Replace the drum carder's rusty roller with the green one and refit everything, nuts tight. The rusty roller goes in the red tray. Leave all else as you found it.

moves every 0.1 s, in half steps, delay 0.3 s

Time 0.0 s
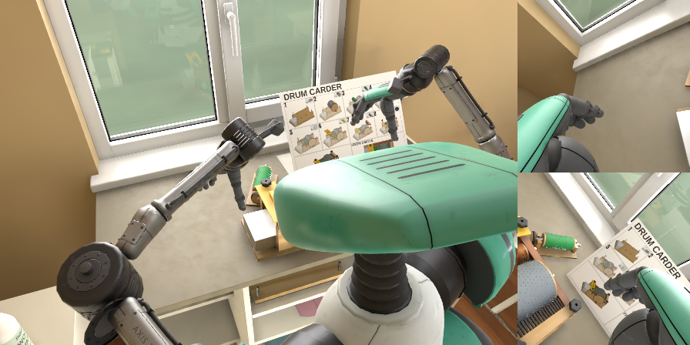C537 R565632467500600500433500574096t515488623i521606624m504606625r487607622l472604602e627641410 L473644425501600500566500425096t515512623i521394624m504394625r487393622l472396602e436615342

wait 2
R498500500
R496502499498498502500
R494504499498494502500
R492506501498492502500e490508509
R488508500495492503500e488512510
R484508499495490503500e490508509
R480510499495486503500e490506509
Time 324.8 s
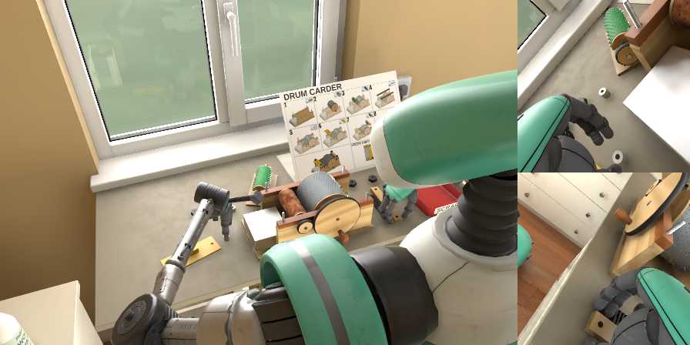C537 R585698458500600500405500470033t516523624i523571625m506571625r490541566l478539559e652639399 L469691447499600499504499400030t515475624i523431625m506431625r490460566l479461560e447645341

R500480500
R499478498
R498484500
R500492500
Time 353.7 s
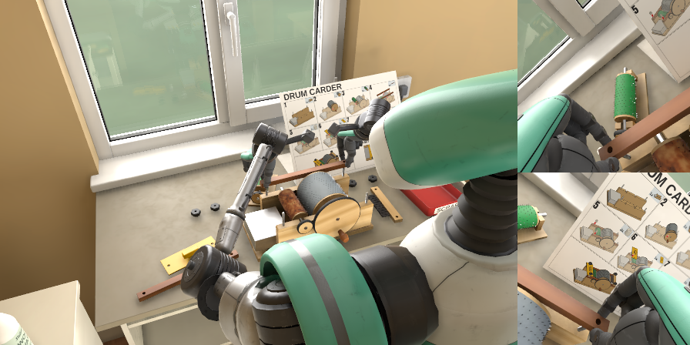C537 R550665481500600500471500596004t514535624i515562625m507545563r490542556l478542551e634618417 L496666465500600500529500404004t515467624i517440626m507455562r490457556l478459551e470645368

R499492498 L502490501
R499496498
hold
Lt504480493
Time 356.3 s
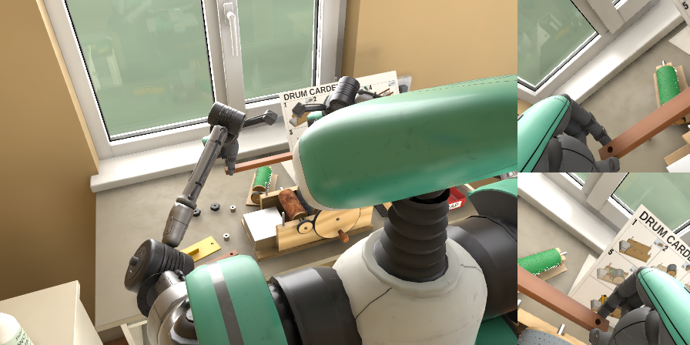C537 R522647472500600500471500596004t515535624i515562625m507545563r490543556l478542551e603613408 L468648456500600500529500404004t516467624i517440626m507455562r490457556l478459551e439638363

B500528499
B499516500
hold
hold
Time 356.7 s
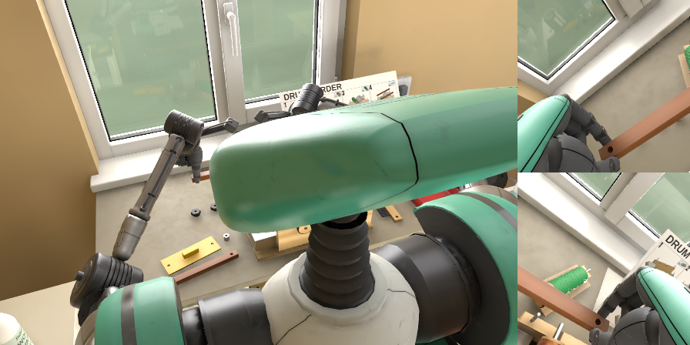C537 R504647466500600500471500596004t515535624i515562625m507545563r490543556l478542551e587613403 L450649450500600500528500404004t516467624i517440626m507455562r490457556l478459551e423638358

hold
hold
hold
hold
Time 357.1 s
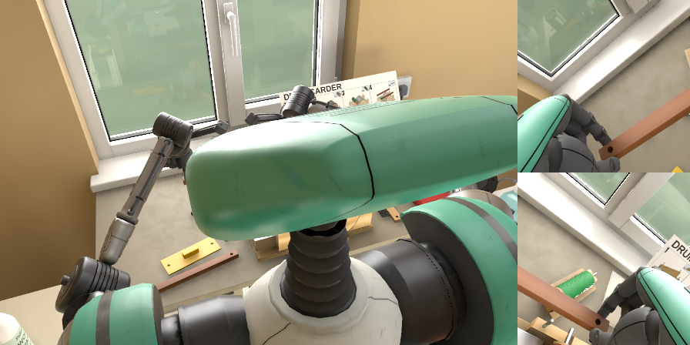C537 R503647466500600500471500596004t515535624i515562625m507545563r490543556l478542551e586613402 L449648450500600500528500404004t516467624i517440626m507455562r490457556l478459551e422638357

hold
hold
hold
hold
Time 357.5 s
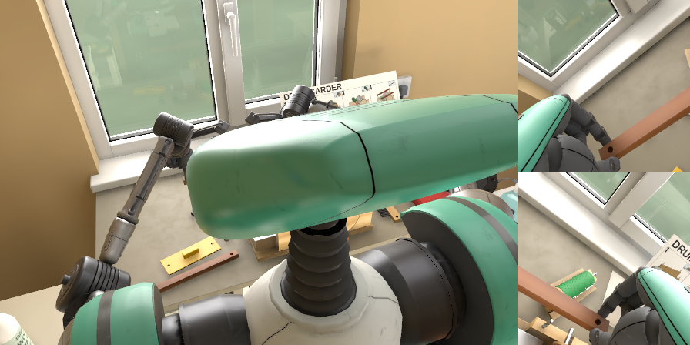C537 R502647465500600500471500596004t515535624i515562625m507545563r490543556l478542551e586613402 L448649450500600500528500404004t516467624i517440626m507455562r490457556l478459551e421638357

R480498497 L486500498
R462498496 L468500498
R443500497 L449500497
R428500498 L433500495
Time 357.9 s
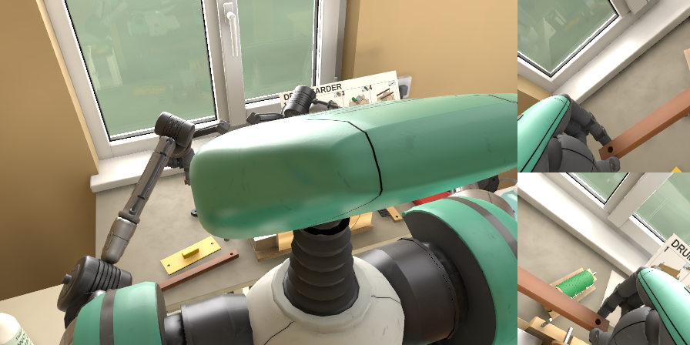C537 R502647466500600500472500596004t515535624i515562625m507545563r490543556l478542551e585613403 L448649450500600500528500404004t516467624i517440626m507455562r490457556l478459551e421638357

R414500496 L419500495
R406502494 L411502493501498498500
R413512494e426494507 L419510493
R427522495 L431520494
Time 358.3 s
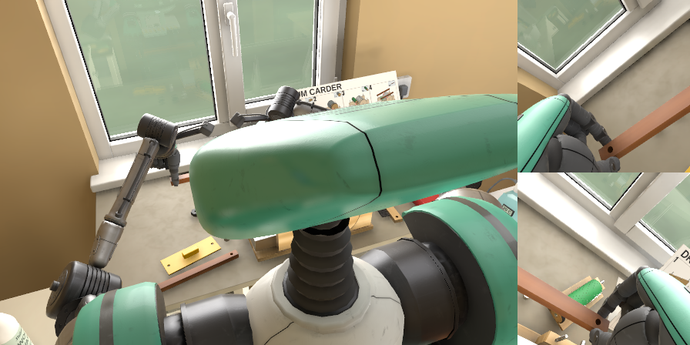C537 R490647465500600500471500596004t515535624i515562625m507545563r490543556l478542551e573613406 L436649449500600500528500404004t517467624i517440626m507455562r490457556l478459551e415638353

R441534497502498501500 L445536496
R449548497 L453550498
R457566499 L459564498
R463580499 L466578497
